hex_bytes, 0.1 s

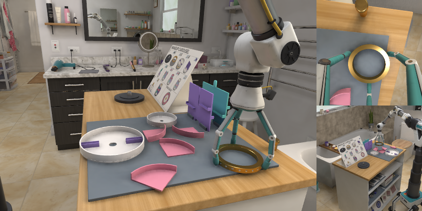R 231 329 554, 0 100 0, -12 0 -99, 131, tips 0 -73 201, 61 35 202, -62 36 201. Base. Camera 1219, 1 32 95, 100 -3 0

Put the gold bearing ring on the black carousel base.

8008008008008008002CA80074B7F08F488C7F070D88A7F3800800800
